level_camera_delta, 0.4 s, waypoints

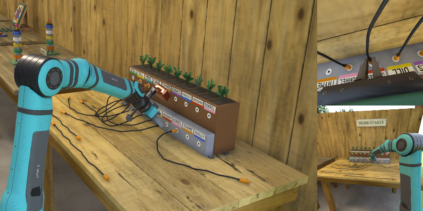R 37 676 1710, 56 75 35, -54 1 84, 12. Base. Camera 1547, 2 32 95, 100 -5 0

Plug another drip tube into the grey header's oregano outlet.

R512500507501499499488
